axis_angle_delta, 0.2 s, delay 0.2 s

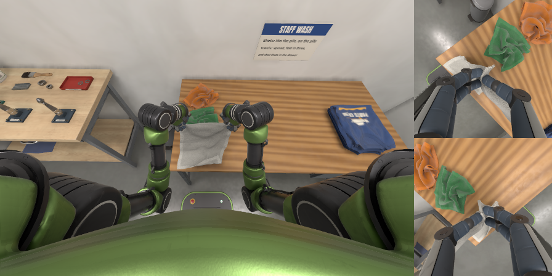R 451 -100 1111, 24 0 -97, -68 -72 -16, 1, tips 0 -9 143, 12 7 144, -12 10 145. L 452 112 1111, 24 0 -97, 74 -65 19, 0, tips 0 7 141, 12 -8 145, -12 -8 145. Base. Head 0 63. Camera 98 2 1663, 45 0 -89, 0 -100 0

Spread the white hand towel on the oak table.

right position: -0.2 -0.1 0.0; gripper: 0.0; thumb: 0.0 1.8 -0.9; index: 0.0 -1.4 -0.7; middle: 0.0 -1.5 -0.7
left position: -0.2 0.0 0.1; rotation: 0.80 -0.59 -0.10 0.1; thumb: 0.0 -1.6 -0.8; index: 0.0 1.4 -0.7; middle: 0.0 1.4 -0.7
base: -4.9 -4.1 -0.1
